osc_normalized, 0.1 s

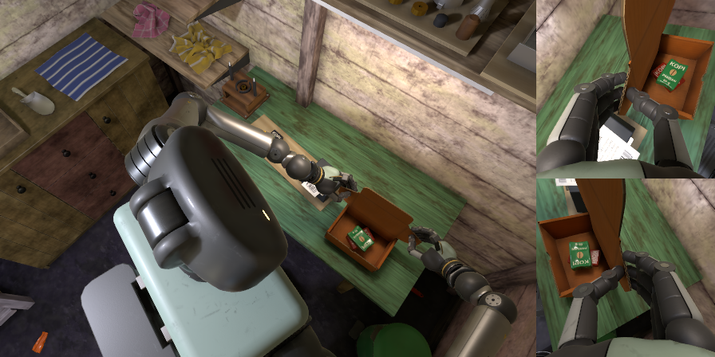R 607 -164 177, 23 73 -65, 97 -9 23, 0, tips 0 -10 144, 23 5 147, 0 5 147, -23 6 147. L 534 79 175, 59 -48 -65, -76 -60 -25, 0, tips 0 9 144, 23 -6 146, 0 -7 146, -23 -7 146. Base. Camera 83 -133 1212, 22 35 -91, 83 -56 -1

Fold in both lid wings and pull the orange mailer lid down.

[-0.036, -0.008, -0.001, 0.017, 0.042, -0.151, 1.00, 0.000, 0.000, 0.000, 0.000, 0.000, 0.000, 0.000, 0.000, 0.000, 0.000, 0.000, 0.000, -0.008, -0.018, 0.000, -0.040, 0.034, 0.103, 1.00, 0.000, 0.000, 0.000, 0.000, 0.000, 0.000, 0.000, 0.000, 0.000, 0.000, 0.000, 0.000, 0.000, 0.000, 0.000]
